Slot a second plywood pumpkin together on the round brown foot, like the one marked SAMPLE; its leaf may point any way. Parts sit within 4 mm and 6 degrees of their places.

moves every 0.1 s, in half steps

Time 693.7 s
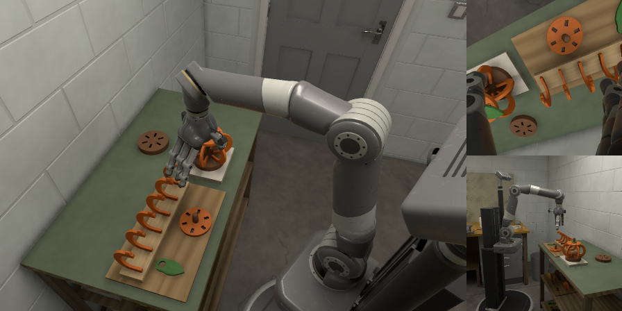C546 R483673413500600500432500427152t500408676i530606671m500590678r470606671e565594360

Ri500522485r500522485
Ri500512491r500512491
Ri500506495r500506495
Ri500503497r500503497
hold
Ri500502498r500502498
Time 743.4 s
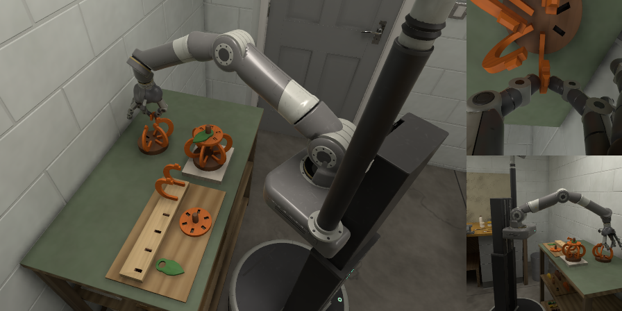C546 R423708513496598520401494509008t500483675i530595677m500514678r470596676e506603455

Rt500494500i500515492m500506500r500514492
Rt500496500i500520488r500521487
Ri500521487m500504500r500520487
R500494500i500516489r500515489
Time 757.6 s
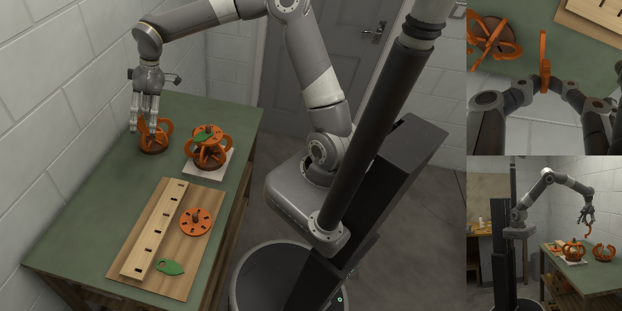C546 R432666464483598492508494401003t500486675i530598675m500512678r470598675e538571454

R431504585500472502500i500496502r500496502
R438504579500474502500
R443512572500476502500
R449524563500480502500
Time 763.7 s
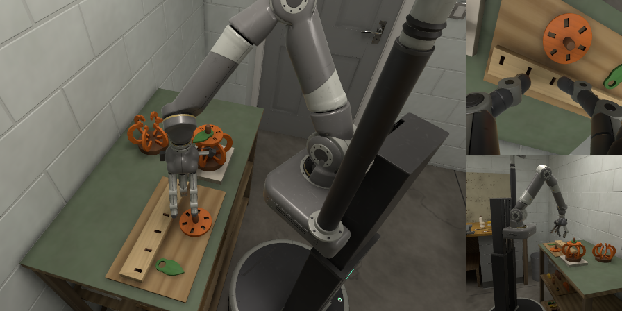C546 R470701406497600500510500401036t500469676i530625656m500528678r470624657e535561433

R543578439
R527568462500502498500
R515546481500502498500
R505524493
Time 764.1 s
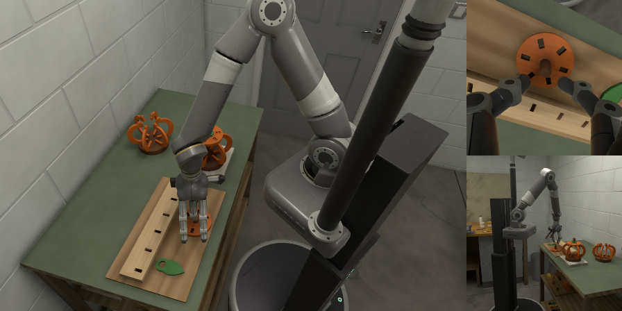C546 R477716397500600500507500400036t500469676i530625656m500528678r470624657e524566428

hold
R502500502
hold
R500500500
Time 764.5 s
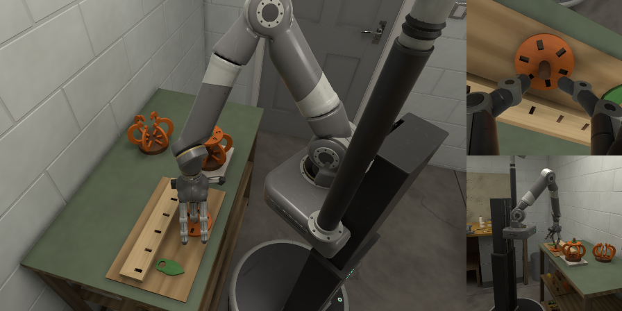C546 R478717397500600500507500400036t500469676i530625656m500528678r470624657e524566428

hold
R498504500
R500510500
R500524500
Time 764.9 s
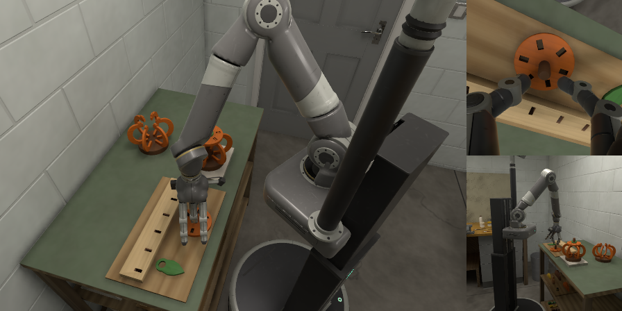C546 R477718397500600500507500400036t500469676i530625656m500528678r470624657e522567428

R498538500t500503500m500496500
R498544500t500505500m500495500
R500542500m500495500
R502528500t500505500m500495500
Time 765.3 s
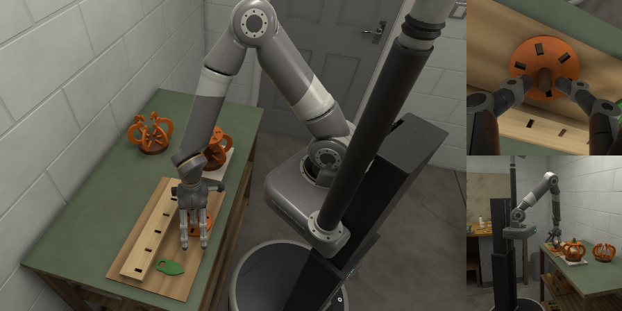C546 R477727397501600500507500400028t500473676i530625656m500524678r470624657e515572427

R500516500t500505500m500495500
Rt500505500m500495500
Rt500505500m500495500
Rt500505500m500499500
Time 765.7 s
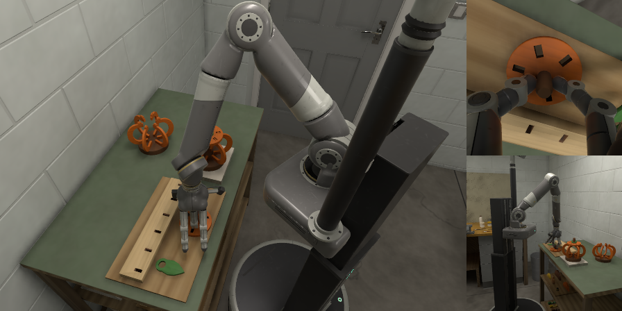C546 R477729397500600500508500400019t500478676i530625656m500520679r470624657e514574427

Rt500503499i500498502m500493498r500499501
Rt500508497i500493506m500485494r500495505
R500490500t500512494i500493506m500477490r500493506
R500476502t500512495i500492506m500479491r500492506
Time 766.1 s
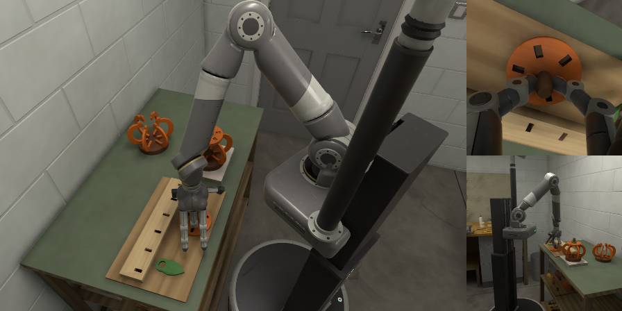C546 R477728397500600500508500400016t500479675i530619662m500518678r470619662e514573427

R496444509t500513495i500492506m500478491r500492506
R490414520i500492506r500492506
R476396547i500492505r500492505
R463392572i500492505r500492505
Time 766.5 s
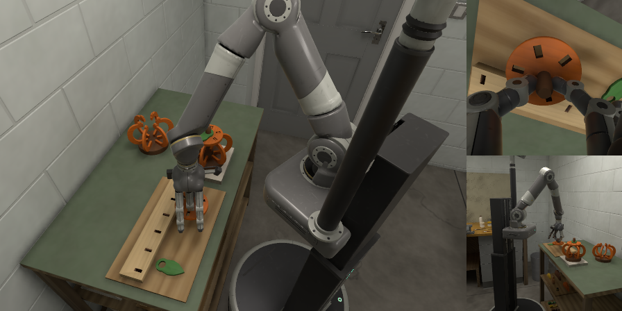C546 R473708404499600501508501400015t500479675i530609668m500518678r470609669e528564431

R451392593i500492505r500492505e570478537
R443398605i500492505m500479491r500492505
R439426609i500492505r500492505
R438454612500498500500
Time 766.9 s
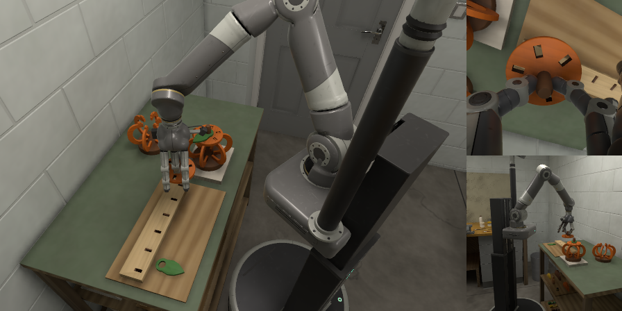C546 R460689427500600500508500400015t500480675i530600674m500518678r470600674e540561438

R438480612
R440494611
R442500611
R441500609
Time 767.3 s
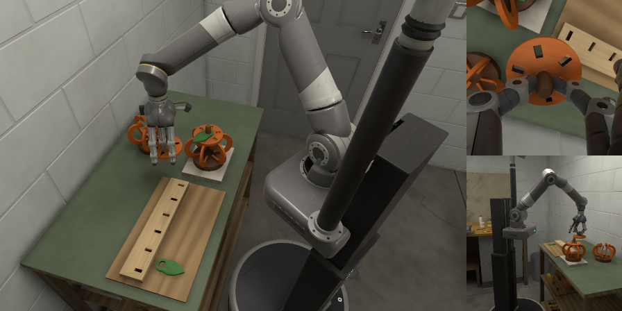C546 R447687452500600499509499400015t500480675i530598675m500518678r470598676e534570449

R441500609
R442500611502498500500
R441500609
R439500607
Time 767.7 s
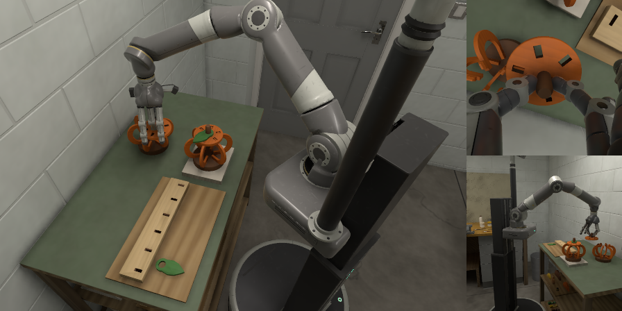C546 R433687476501600499510499400015t500480675i530598675m500518678r470598676e525583457

R444500602
R449500593
R460506577
R470514555
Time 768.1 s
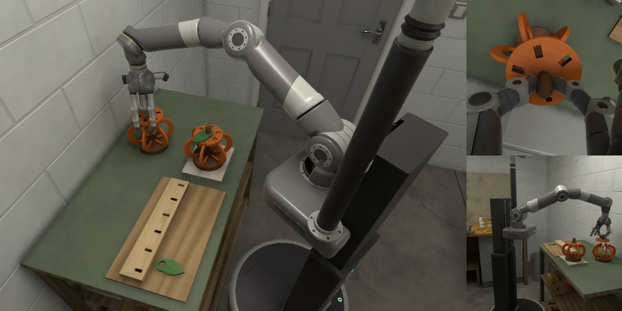C546 R423689496501600499510499400015t500480675i530598675m500518678r470598676e514599461

R482518532502498502500
R490518514
R497512505
R500506500
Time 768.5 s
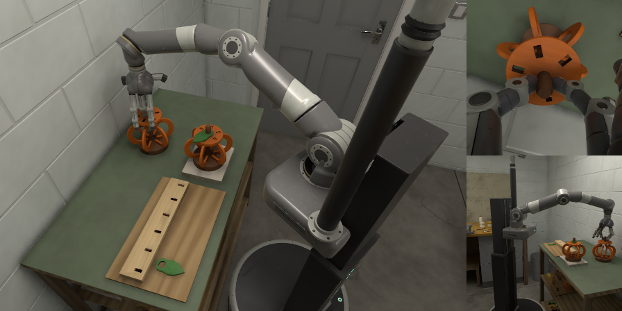C546 R421692499501600500511500401015t500480675i530598675m500518678r470598676e510606461

hold
hold
R500502500500498502500
R500508500498494500500
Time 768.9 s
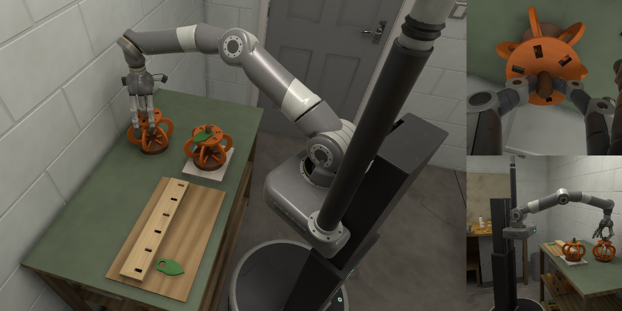C546 R421693499500600500512500401015t500480675i530598675m500518678r470598676e511605461

R502512500496492501500
R500514500498494500500
R500512500498496500500
R500512500
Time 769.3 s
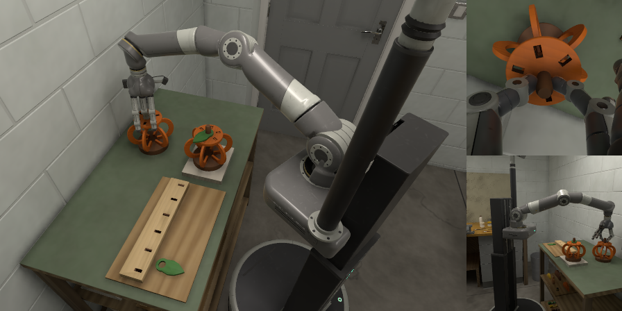C546 R421696498500600498516498401015t500480675i530598675m500518678r470598676e511607462

R502514500
R502514500
R500510500
R500508500
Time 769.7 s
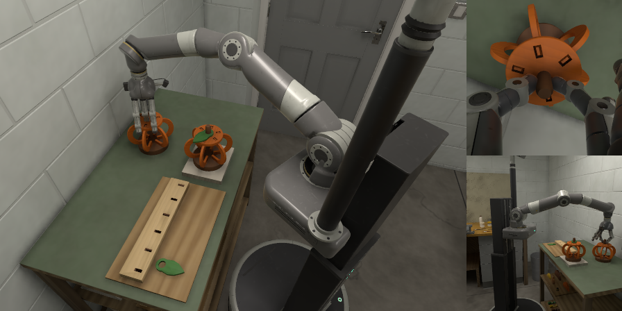C546 R421698498500600498516498401015t500480675i530598675m500518678r470598676e510608463

hold
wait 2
Rt500509498i500501499m500483494r500502498
Rt500490506i500508495m500504503r500509495
Rt500460509i500518489m500530507r500515491
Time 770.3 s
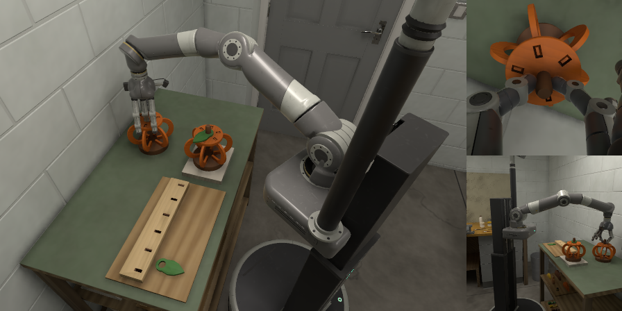C546 R421698498500600498516498401021t500476678i530602673m500520679r470603673e511608463

Rt500439503i500520486m500564502r500516490
Rt500440499i500518486m500563498r500514490
R501512504500500498500t500456493i500511491m500538495r500512490
Rt500476492m500519494r500510492
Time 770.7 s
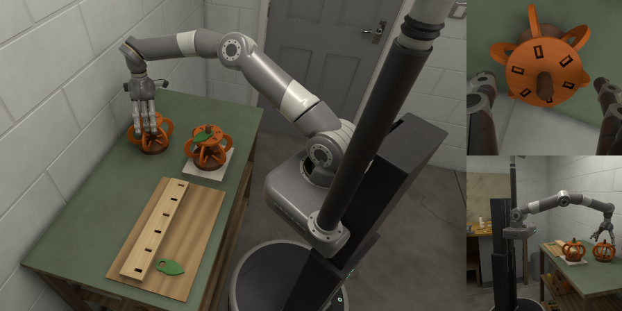C546 R421699499500600498516498401145t500416680i530623658m500583681r470620661e510609463

Ri500503498
hold
R500494500t500505499m500493500
R500482500t500511500m500488500
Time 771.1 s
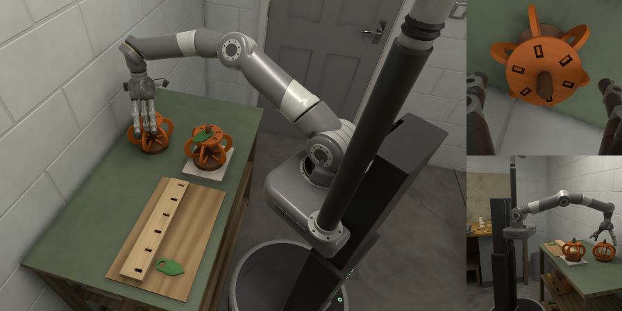C546 R421698499500600498516498401149t500412676i530625657m500585679r470625657e510609463

R502456498t500512500m500488500
R502426498t500510499m500490499
R504422487t500507499m500489499e511468492
R508440468500502500500t500506500m500489500e517458493
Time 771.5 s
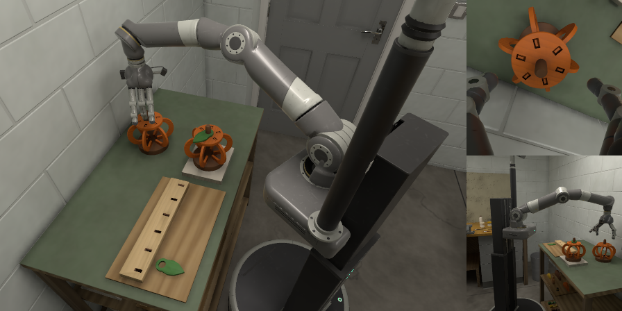C546 R422683496500600498516498401122t500424676i530625657m500569678r470625657e512603461

R513464440500506498500t500506500m500488500
R522484410500510498500t500507500m500487500
R526496389500510500500t500508500m500488500
R528498381500510500500t500508499m500488500
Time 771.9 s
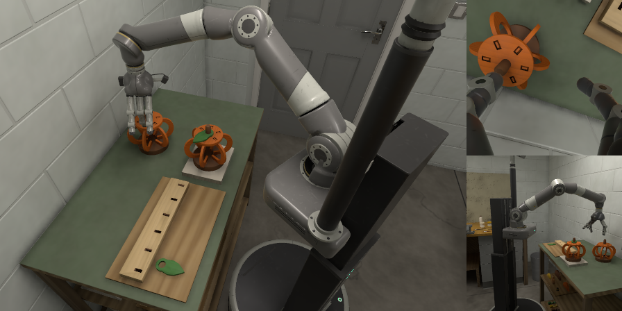C546 R427680476500600499509499400100t500432676i530625657m500555678r470625657e519588456

R530498378498512500500t500509500m500488497
R529500376498512498500t500509500m500488492
R529500376500512498500t500510500m500487486e520458466
R529500376500510500500t500510500m500495493e518460464
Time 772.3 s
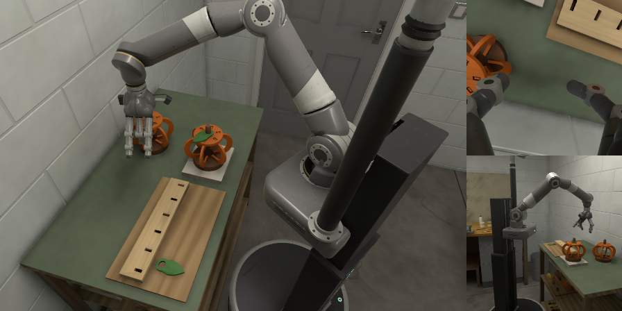C546 R433680448500600500499500400073t500442676i530625657m500538667r470625657e525576448

R530500378498510500500t500510500m500496493
R529498376498512498500t500509498m500497495
R527500377500512498500t500511491m500497495
R528500379500510500500t500512486
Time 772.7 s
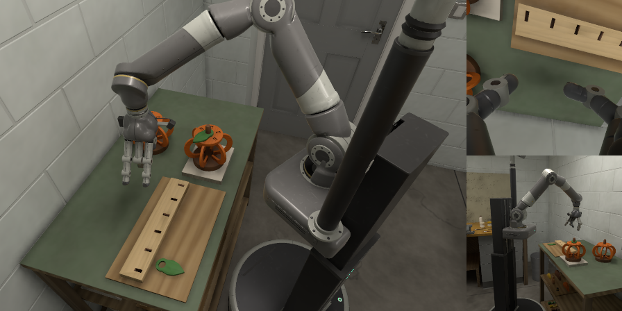C546 R440681420500600500490500401057t500454672i530625657m500535662r470625657e527568438

R530510378498510500500t500511487
R530528378498512498500t500506498i500499501m500496498r500499501
R528552379500512498500t500497503i500499500m500500499r500499500
R528576379500510500500t500499499m500501500
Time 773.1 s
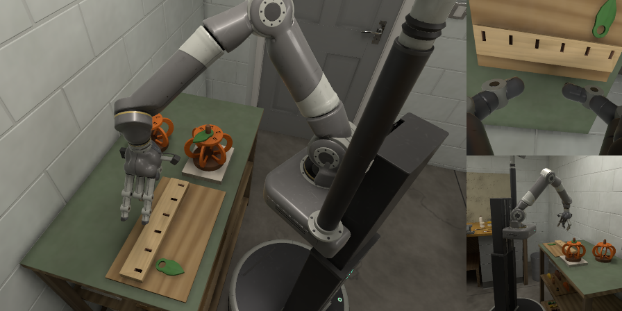C546 R446689392500600500481500402049t500461665i530623659m500533660r470624658e524566427

R529592376500510500500t500502496m500499500
R530596378498510500500t500502495m500501501r500501499
R527598385498510502500i500503497
R525598395498510502500t500500498i500503497
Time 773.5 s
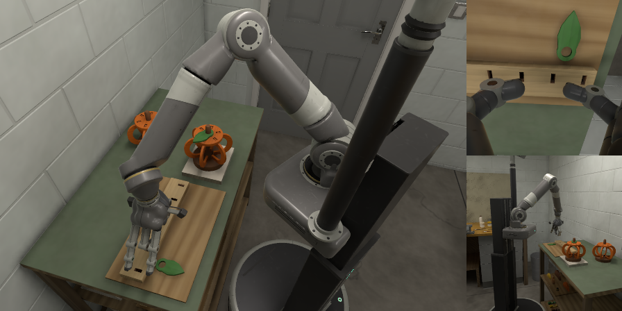C546 R453711366501600500472501404048t500463660i530618662m500534661r470624657e510574415

R521590419498508502500i500506495m500501500
R513580449e454548464
R505560475
R501536494498500500500
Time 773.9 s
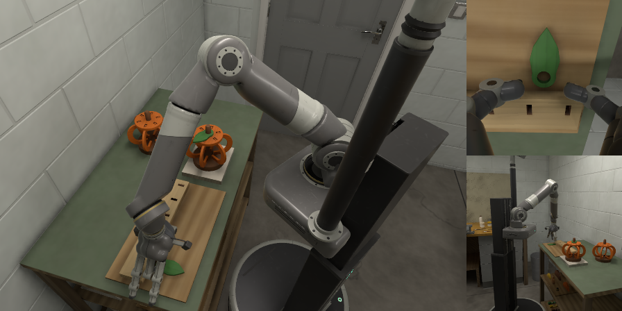C546 R456727356501600500470500405048t500463659i530624658m500535661r470624657e500584405

R500514500
R498504502500500502500
hold
hold
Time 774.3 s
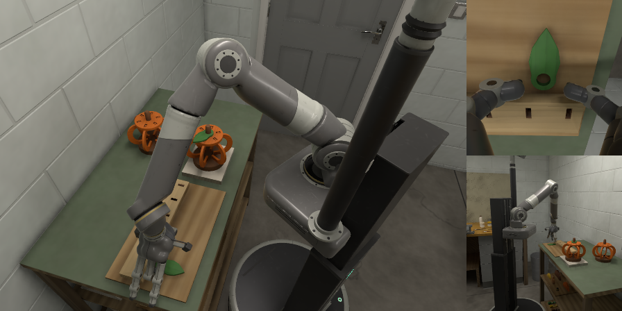C546 R455728356500600500469500405048t500463659i530624657m500535661r470624657e499585405

R498504502
R498510502
R498520500
R500530500
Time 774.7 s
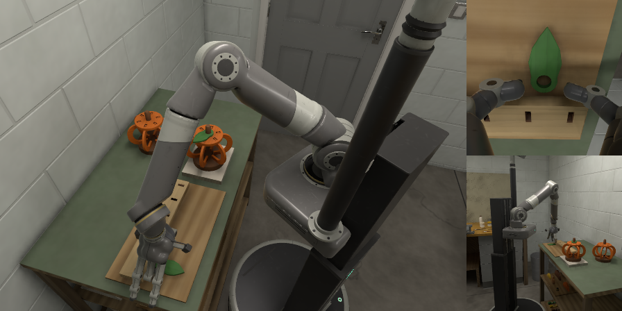C546 R455732356500600500469500405048t500463659i530624657m500535661r470624657e498587404

R500534500
R500532500t500504499m500496499
R500522502m500495499
R500512500t500504499
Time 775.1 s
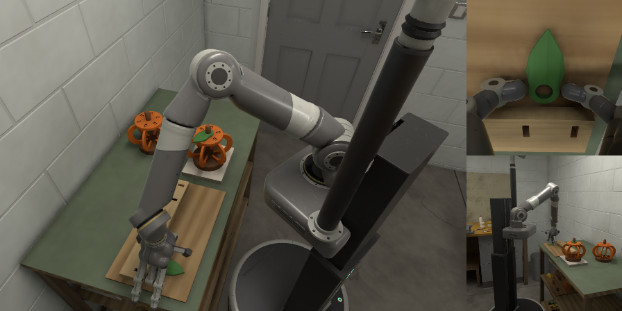C546 R455738356500600500469500405042t500466658i530624657m500531660r470624657e495591403

Rm500495500
Rt500507500m500495500
Rt500506500m500495500
Rm500495500
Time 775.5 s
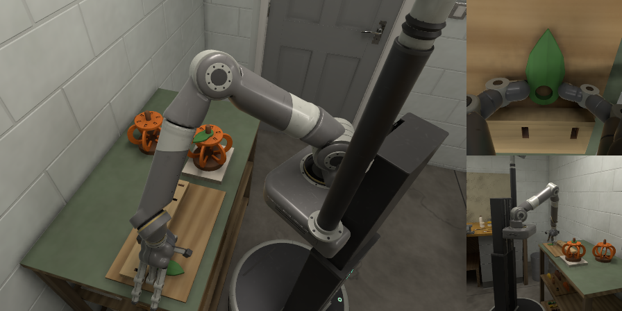C546 R455738356500600500470500405034t500470658i530624657m500528661r470624657e495591402

Rt500500499m500496498r500500501
Rt500503498i500497503m500491496r500497503
Rt500506496i500493506m500487493r500493506
R500490500t500508496i500491508m500487494r500493506
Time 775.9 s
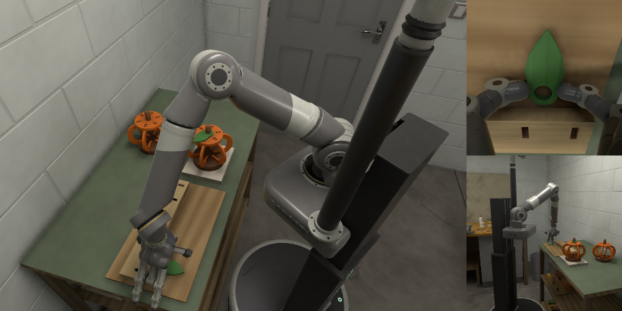C546 R455738356500600500470500405033t500469658i530620661m500526659r470620661e495591402

R500476502t500509496i500492506m500486494r500492506
R498448511i500492506m500486495r500492506
R494422523i500493505r500492506
R489408551r500492505
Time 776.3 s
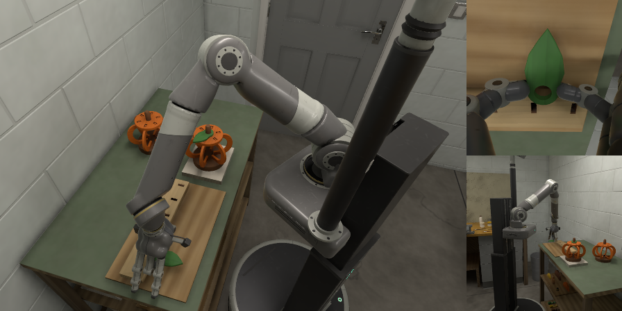C546 R454724360499600500470500405033t500469658i530607671m500526660r470611667e500584406

R482404579r500492505
R477402602i500501499r500492505
R474402617r500492505
R473402623r500492504
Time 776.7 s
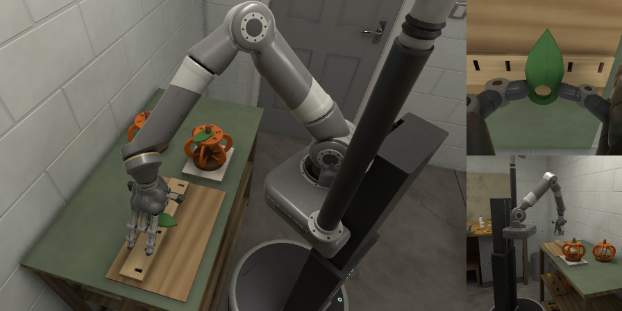C546 R449703383499600500470500405033t500469658i530604673m500526660r470602673e513572420

R473406623
R473422623
R473442623r500497501
R471470626
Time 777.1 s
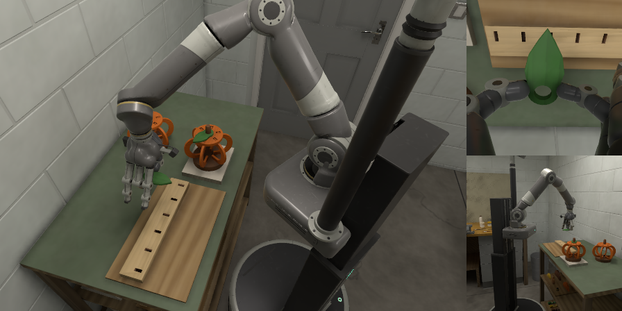C546 R443687410499600500470500405033t500469658i530603673m500526660r470596676e524566430

R471490626
R473500623
R472500621e495530550
R472500621
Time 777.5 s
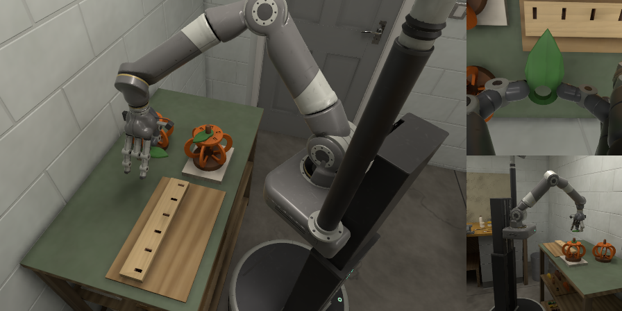C546 R436686438500600500470500405033t500469658i530603674m500526660r470595676e524571441

R473500623
R473500623
R474500621
R474500621
